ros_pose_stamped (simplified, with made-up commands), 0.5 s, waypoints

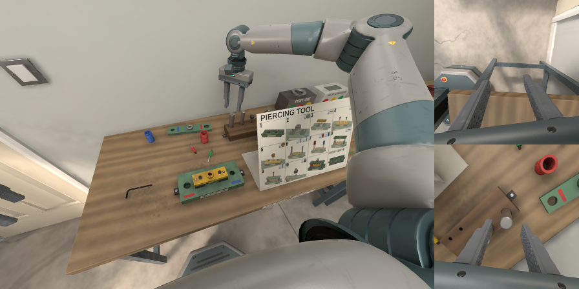R 660 -262 1022, 0 0 -100, 77 64 0, 52. L 421 481 991, 0 0 -100, 98 21 0, 60. Base. Head -17 48. Camera 130 -22 1410, 63 -20 -75, -30 -96 0
right_pose: {position: {x: 0.6598, y: -0.2618, z: 1.0219}, orientation: {x: -0.422, y: -0.906, z: 0.001, w: 0.001}}
right_gripper: {position: 0.0516}
left_pose: {position: {x: 0.4214, y: 0.4811, z: 0.9906}, orientation: {x: -0.630, y: -0.776, z: 0.000, w: 0.000}}
left_gripper: {position: 0.0598}
base: {forward: 0.0000, left: 0.0000, turn_left: 0.000}
head: {pan: -0.300, tilt: 0.845}

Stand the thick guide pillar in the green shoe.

right_pose: {position: {x: 0.6592, y: -0.2628, z: 0.9610}, orientation: {x: -0.422, y: -0.906, z: 0.001, w: 0.001}}
left_pose: {position: {x: 0.4215, y: 0.4812, z: 0.9904}, orientation: {x: -0.630, y: -0.776, z: 0.000, w: 0.001}}
base: {forward: -0.0001, left: 0.0001, turn_left: 0.001}
